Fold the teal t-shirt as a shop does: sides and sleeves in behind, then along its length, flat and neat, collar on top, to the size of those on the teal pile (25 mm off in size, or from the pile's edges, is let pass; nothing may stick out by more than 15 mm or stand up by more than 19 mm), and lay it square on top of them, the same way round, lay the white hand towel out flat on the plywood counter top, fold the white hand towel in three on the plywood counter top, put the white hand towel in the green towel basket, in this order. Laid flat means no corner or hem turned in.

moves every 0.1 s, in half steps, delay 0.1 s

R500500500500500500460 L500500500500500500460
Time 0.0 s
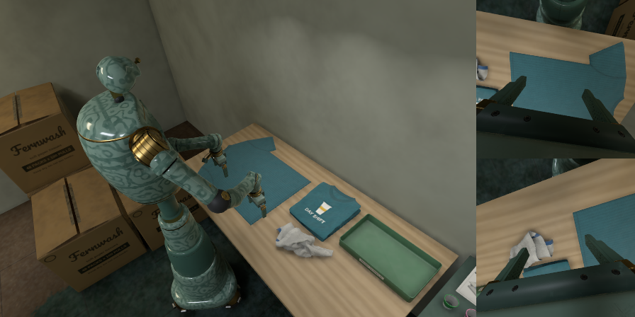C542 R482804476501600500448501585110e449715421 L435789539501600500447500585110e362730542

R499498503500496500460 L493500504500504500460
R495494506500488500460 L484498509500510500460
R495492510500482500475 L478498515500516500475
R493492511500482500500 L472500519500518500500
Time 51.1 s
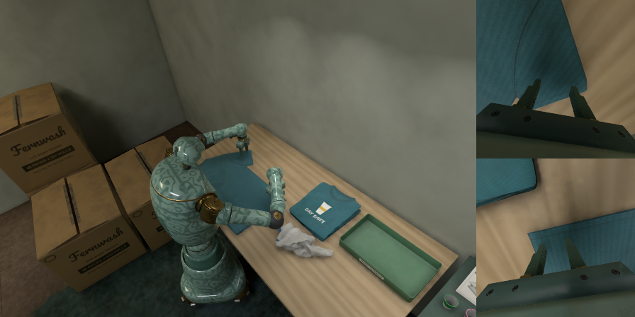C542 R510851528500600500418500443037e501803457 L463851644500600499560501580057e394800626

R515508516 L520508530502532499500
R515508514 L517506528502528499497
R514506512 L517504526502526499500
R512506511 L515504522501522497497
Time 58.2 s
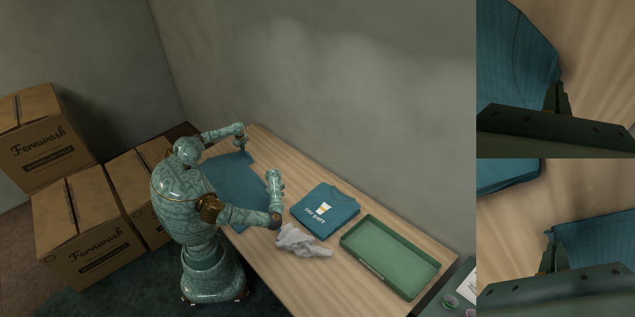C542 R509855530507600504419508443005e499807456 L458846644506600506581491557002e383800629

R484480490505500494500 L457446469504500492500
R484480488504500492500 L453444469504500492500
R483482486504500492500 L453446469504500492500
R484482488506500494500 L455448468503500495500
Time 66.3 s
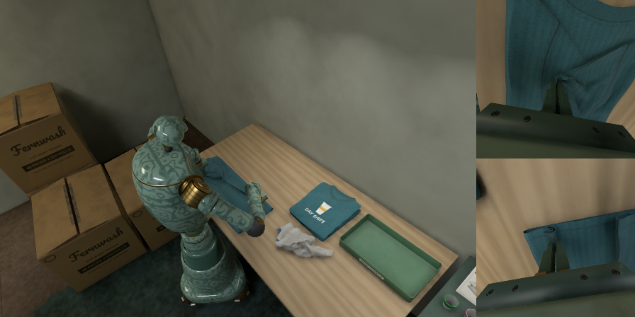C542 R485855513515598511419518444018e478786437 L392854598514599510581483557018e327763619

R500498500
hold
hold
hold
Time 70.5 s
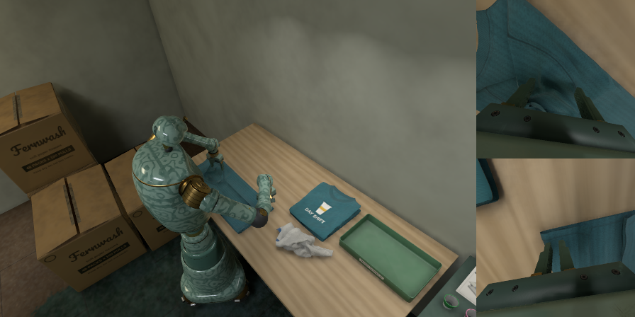C542 R494853516500600500418500442014e482783446 L414851609500600500585500447077e347772621

R499518498 L501518502500506500500
R499516498 L500516500500504500500
R497512499 L500512500500504500500
R497508499 L500506500
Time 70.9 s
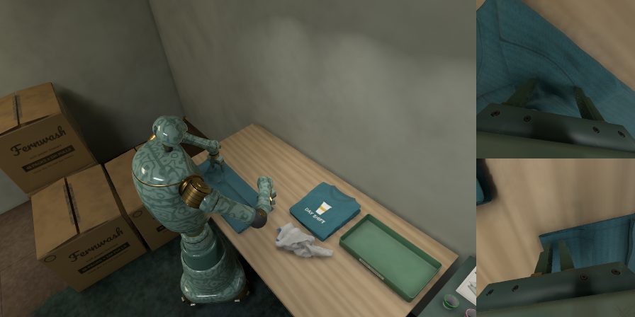C542 R494856516500600500418500442014e481784447 L414855610500600500583500444077e348773620

hold
hold
R500498500
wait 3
R503498501
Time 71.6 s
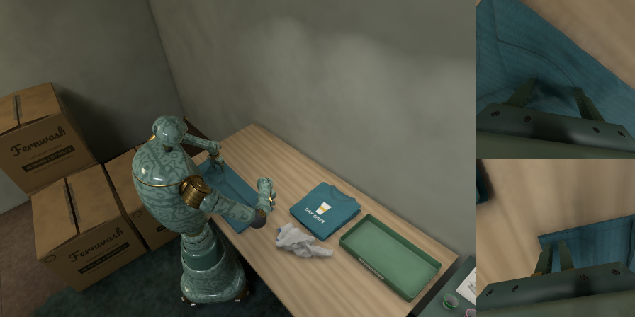C542 R494857516500600500418500442014e481785447 L414856610500600500582500443077e348774620

hold
L500500500
hold
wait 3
R499498498500502500500 L494500495
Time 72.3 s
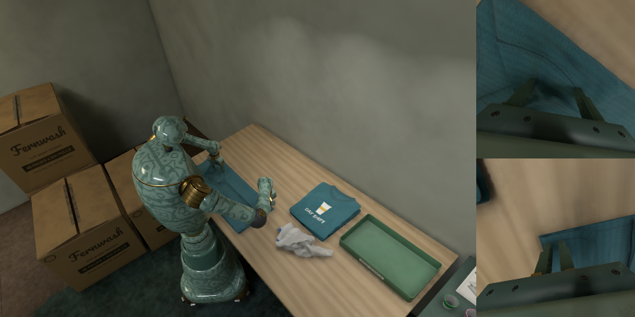C542 R495857516500600500418500442014e481784447 L414856610500600500582500443077e348774620

R499498498500504500500 L489500491
R497496499500504500500 L486498490
R498496501500504500500 L486498488
R500496500500504500500 L486500488
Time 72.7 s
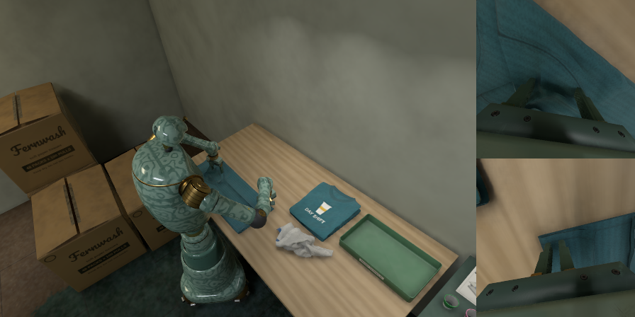C542 R494856516500600500417500445014e481784447 L412856607500600500582500443077e346773620

R500496500500506500500 L486500488
R500494500500506500500 L485500486
R499494498501506502500 L485500486
R499494498501506502500 L485498484
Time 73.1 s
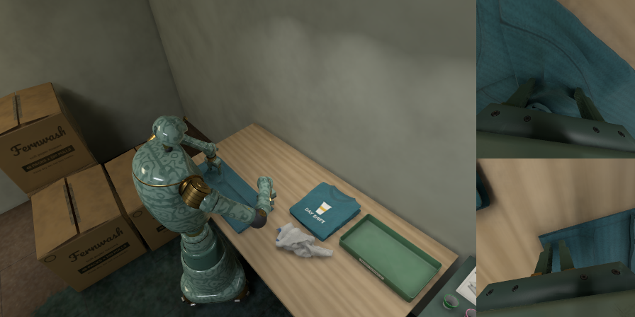C542 R495855516500600500414500449014e481784447 L409856605500600500582500443077e344772620

R499494498500506500500 L483498484
R499494498500506500500 L483500484
R499496498500506500500 L483500484
R499494498500508500500 L482500483
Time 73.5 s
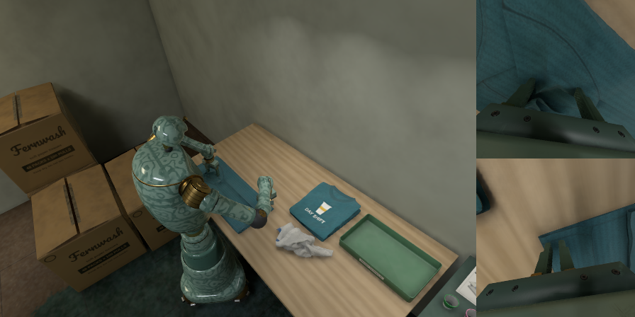C542 R494854515500600500412500453014e481784446 L405856601500600500582500443077e341772620

R499494498500508500500 L482500483
R499494498500508500500 L482498483
R499494498500506500500 L483498484
R499494498500508500500 L484500482500502500500
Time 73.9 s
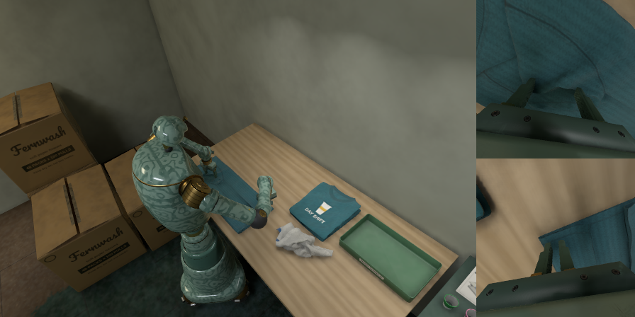C542 R494853515500600500409500458014e481783445 L401856598500600500582500443077e339771620

R499494496500508500500 L484500482
R499492496500508500500 L482500483
R499492496500508500500 L482500483
R499494496500508500500 L485498484
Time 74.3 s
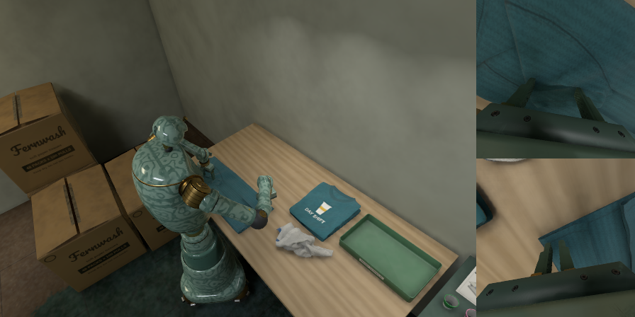C542 R494852514500600500407500464014e482783444 L398856594500600500582500443077e337771619

R499494496500508500500 L485498484
R499492496500508500500 L484500482
R501492496500510500500 L486500483
R501492496500510500500 L487500485
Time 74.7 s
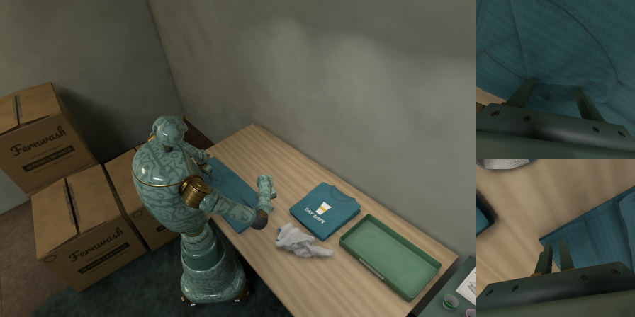C542 R494850513500600501404500471014e482782443 L394856590500600500582500442077e335770619

R499492496500508500500 L489500485
R496494495500508500500 L489500485
R498494494500508500500 L489498485
R498492494500508500500 L489498485
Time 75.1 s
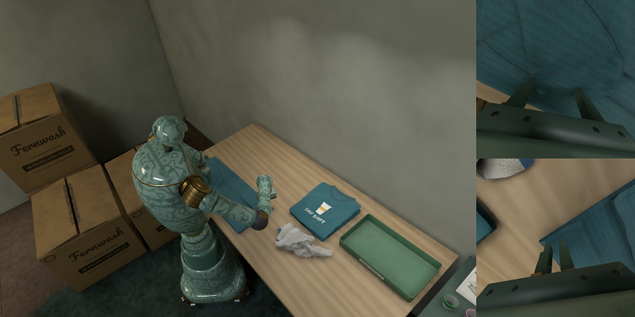C542 R494849512500600501403500477014e482782442 L392856587500600500582500443077e334771618

R498492494500510500500 L491500486
R498492494498510501500 L492500488
R498494494498508501500 L492500488
R498494494500508500500 L494500487
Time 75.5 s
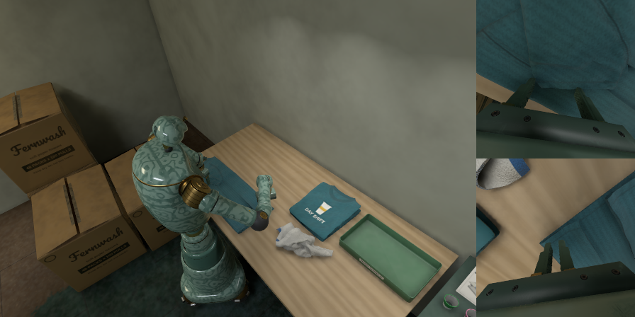C542 R494847511500600500401500484014e483781441 L390856584500600500582500443077e334771618

R498492494500508500500 L494498487
R498492494500508500500 L495498489
R498494492500510500500 L497500490
R496494493500518500500 L500498492500502500500
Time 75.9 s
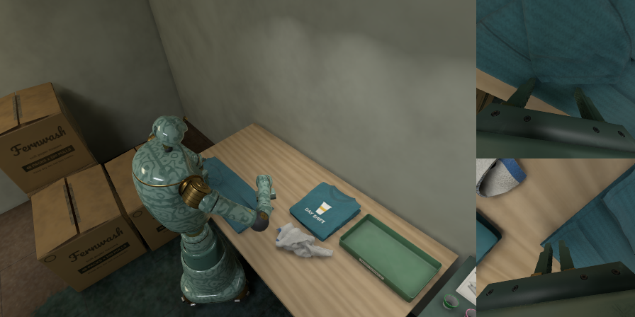C542 R493846510500600500400500490014e483780439 L389856582500600500582500442077e333772617

R495494491500526500500 L498496492500504500500
R492494488500532500500 L497492490500506500500
R490494486500536500500 L498488492500506500500
R487494485500536500500 L500484494500506500500
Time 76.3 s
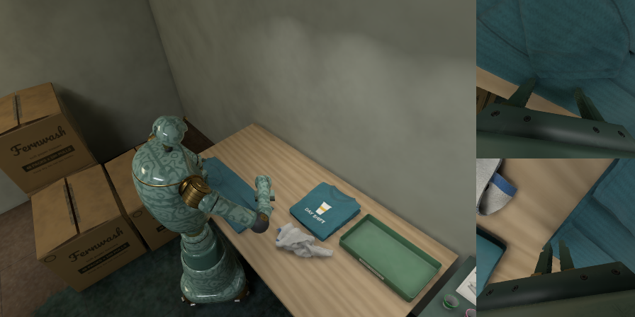C542 R492845508500600500401500514014e483780436 L389854580500600500580500439077e333772617

R484494482500534500500 L500482492500506500500
R481494481500532500500 L500480492500506500500
R481494481500532500500 L498480494500506500500
R482496483499530503500 L500480494500504500500
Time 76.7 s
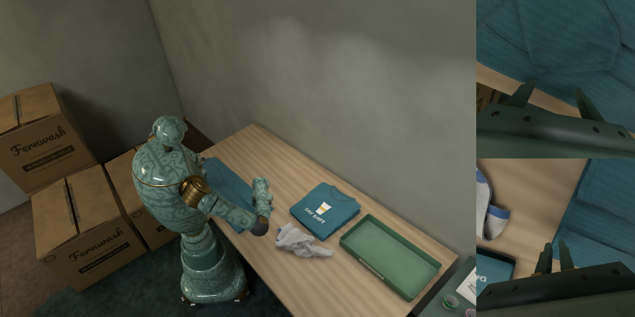C542 R488844504501600501408500539014e482779432 L389850578500600500577500436077e333771618

R481496481499528503500 L500478494500504500500
R482496483500526500500 L501480496500504500500
R484496482500526500500 L501480496500504500500
R485496484500524500500 L501482496500504500500
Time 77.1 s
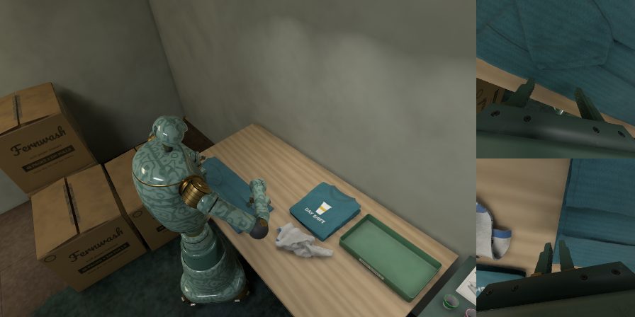C542 R484843500500600501418500557014e481778428 L389846577500600500575500433077e334769619

R485496484500522500500 L501482496500504500500
R487496485500520500500 L501484496500504500500
R488496487500518500500 L501488497
L501492497500502500500
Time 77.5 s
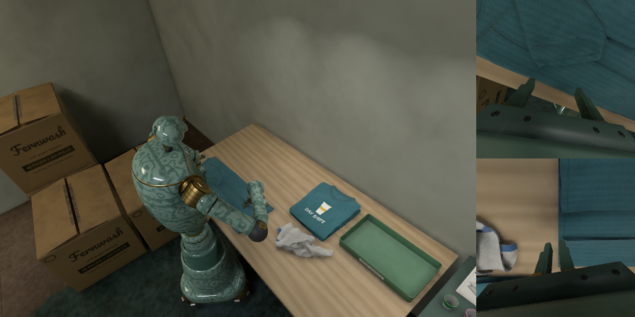C542 R481842496501600501428500570014e481778425 L389842576500600501573500431077e334769619

R497500499498504501500
R500500500
hold
hold
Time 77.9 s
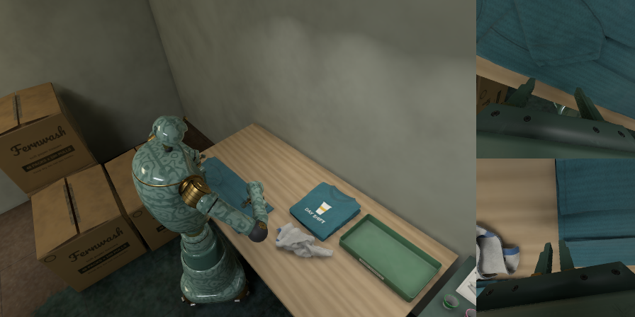C542 R481842496500600500430500571014e481778425 L389842576500600501572500431077e334769619

hold
L508500527500502500463
L515500554498504501500
L519500567498504501500
L521502573500506500500
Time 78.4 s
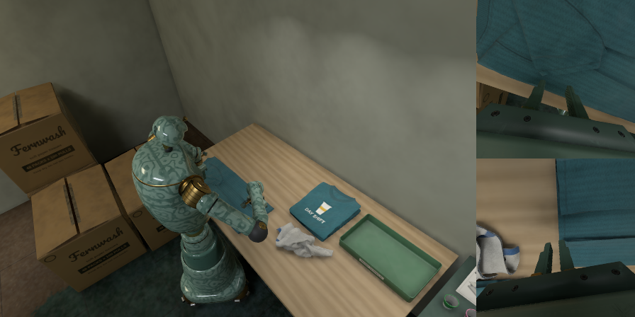C542 R481842496500600500429500571014e481778425 L392842586500600500571500429040e333764621

L522504579500508500500
L524506583500508500500
L524508583500508500500
L524508583500508500500
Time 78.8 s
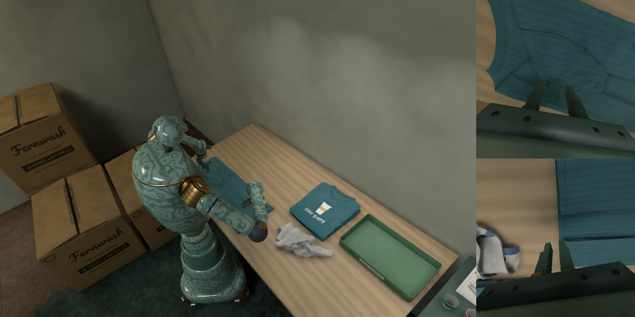C542 R481842496500600500429500571014e481778425 L397843604500600500566500425040e334760623

L522510577500508500500
L522512571500508500500
L521514561502510499500
L518514551502510499500
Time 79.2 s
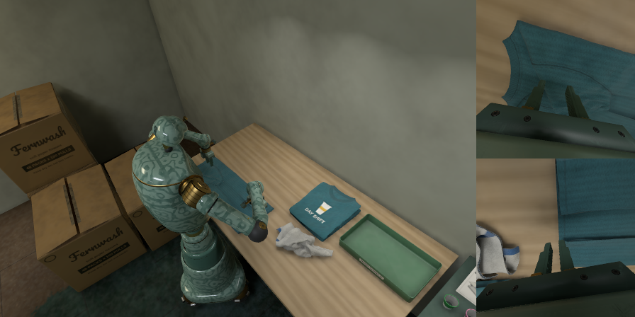C542 R481842496500600500429500571014e481778425 L402846620500600500561500421040e337761624

L514516540500508500500
L514516531
L513520523
L510524518502502499500
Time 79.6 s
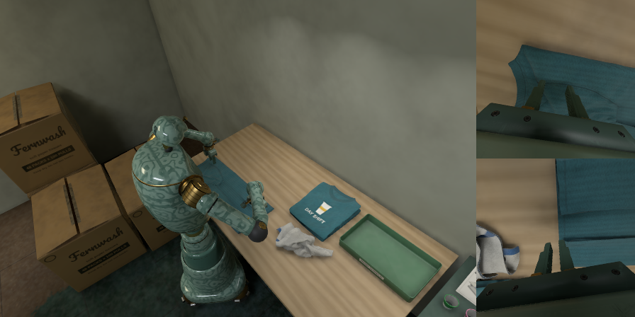C542 R481842496500600500429500571014e481778425 L405850627499600499558500419040e340764623

L507526515
L504526511
L504524505
L503520503
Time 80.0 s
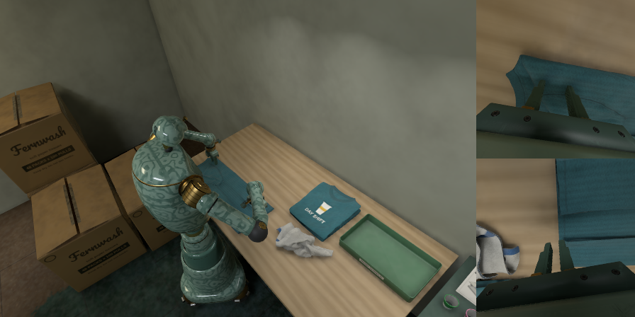C542 R481842496500600500429500571014e481778425 L407856630499600500557500418040e343768622

L500512500
hold
hold
L500498500
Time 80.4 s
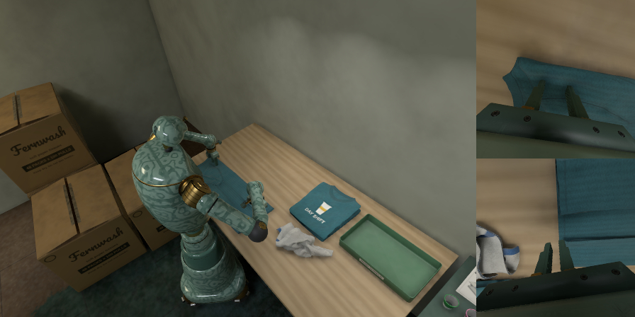C542 R481842496500600500429500571014e481778425 L407858630500600500557500418040e343769622

hold
L506500505
L513500509
L516498510
L516498510
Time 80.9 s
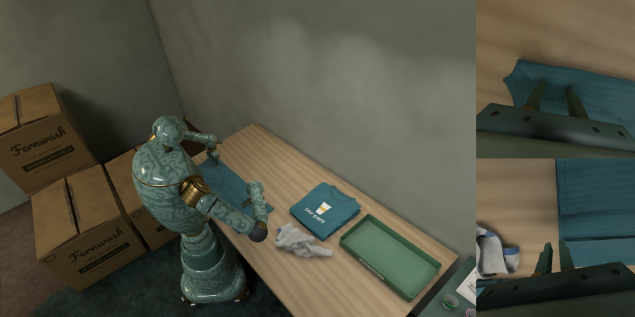C542 R481842496500600500429500571014e481778425 L409858631499600500557500418040e346770622

L516500510
L514500510
hold
hold
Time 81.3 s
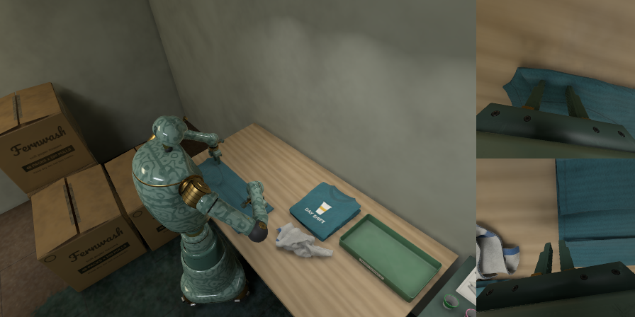C542 R481842496500600500429500571014e481778425 L412858633500600500558500418040e348771622

hold
hold
L505500503
L509500508
L511498507
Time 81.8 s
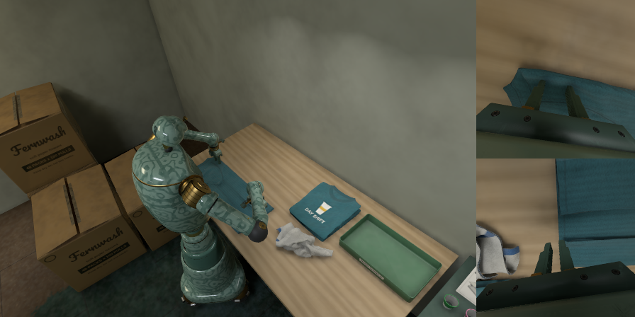C542 R481842496500600500429500571014e481778425 L413858634500600500557500418040e349771622

L508500506
L505500503
hold
hold
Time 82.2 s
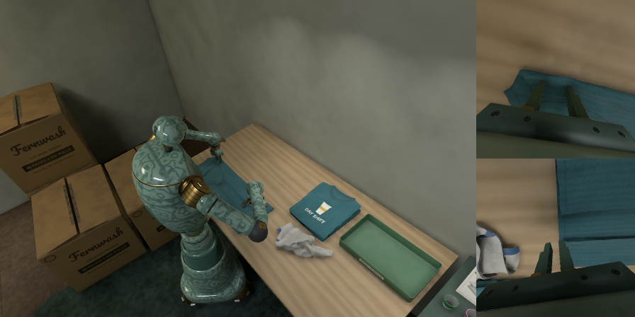C542 R481842496500600500429500571014e481778425 L414858635500600500557500418040e350772621

L500500500
hold
L500494500
L500488500
L500484500
L500484500
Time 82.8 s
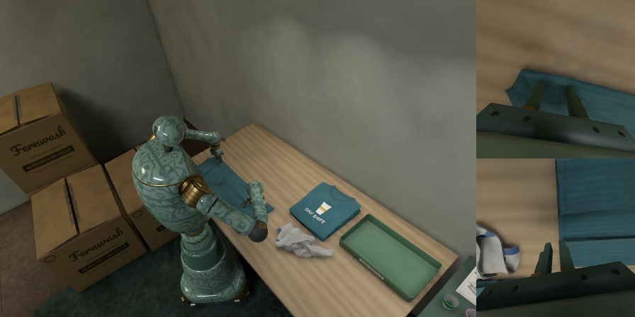C542 R481842496500600500429500571014e481778425 L414856635500600500558500418040e350771622

L500482500
L500482500
L498482501499500498500
L497484499
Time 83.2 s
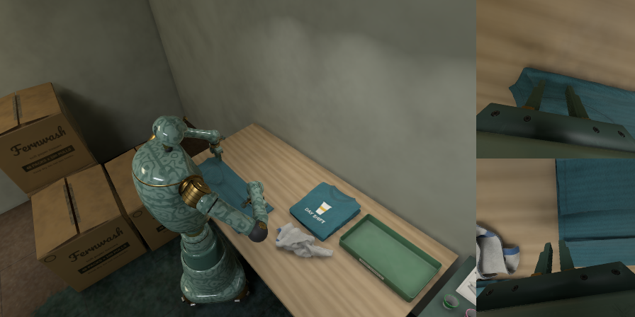C542 R481842496500600500429500571014e481778425 L414852635500600500557500418040e348769623

L499486498
L503486497
L506488492
L509488487
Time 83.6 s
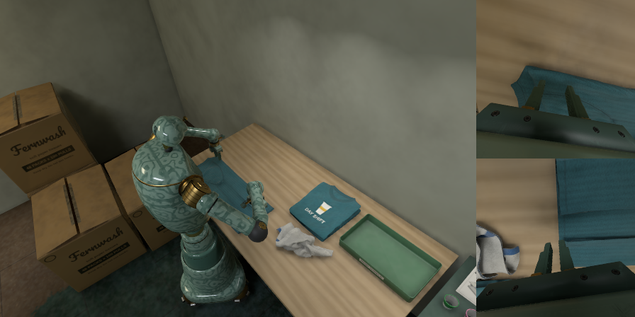C542 R481842496500600500429500571014e481778425 L415849634501600500557499418040e348767623

L514488479
L519488473
L523490466
L527490460
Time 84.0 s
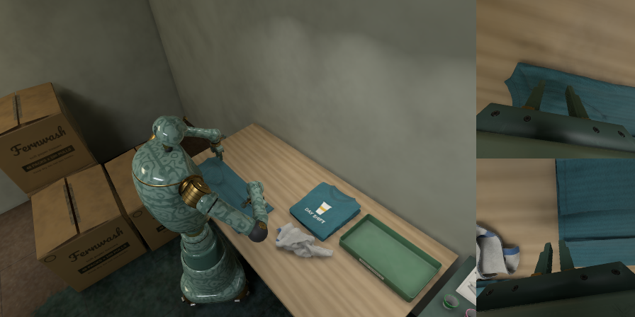C542 R481842496500600500429500571014e481778425 L419846628500600500558500418040e350768623

L533490452
L536490447
L542490439
L543492436
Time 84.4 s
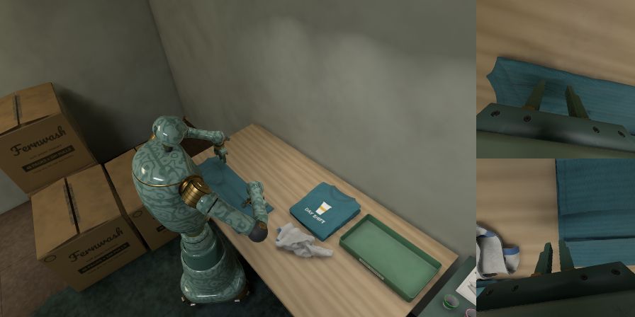C542 R481842496500600500429500571014e481778425 L427844617500600500557500418040e357771622

L546492433
L548492431
L549494428
L550494426
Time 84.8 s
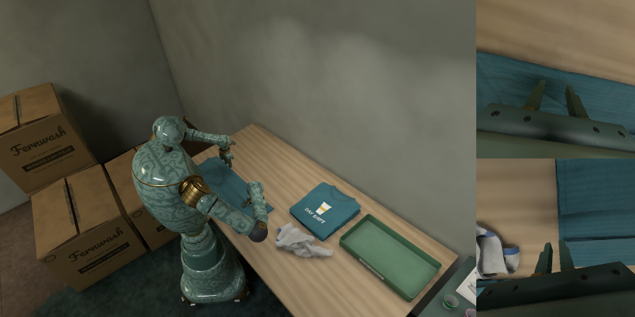C542 R481842496500600500429500571014e481778425 L437843601500600500557500418040e368775619

L551496428
L551496428
L546496431
L544496434
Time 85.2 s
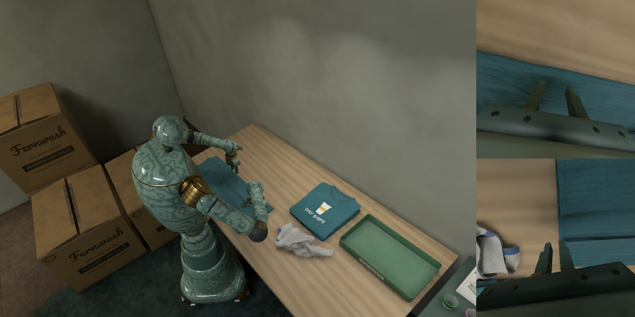C542 R481842496500600500429500571014e481778425 L448842586500600499558500418040e381779613

L543498434
L542498441
L538498446
L531498453
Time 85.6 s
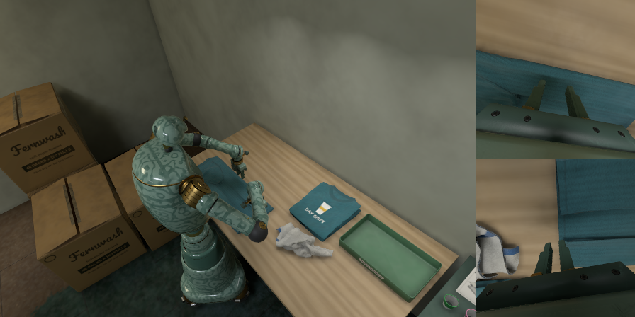C542 R481842496500600500429500571014e481778425 L458842572500600499558500418040e393781605

L518498471
hold
hold
L498500501
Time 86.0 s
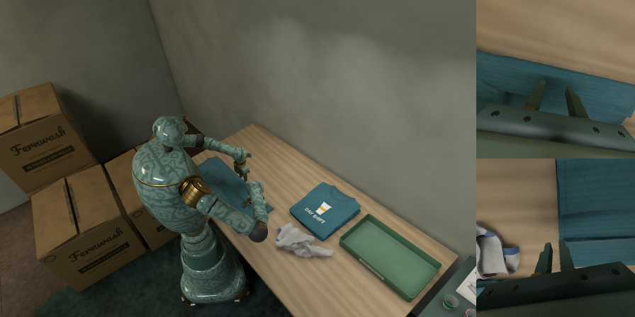C542 R481842496500600500429500571014e481778425 L460842569500600499558499418040e396781602

hold
L500500500502500499500 B497496500
B492490500
B486484500
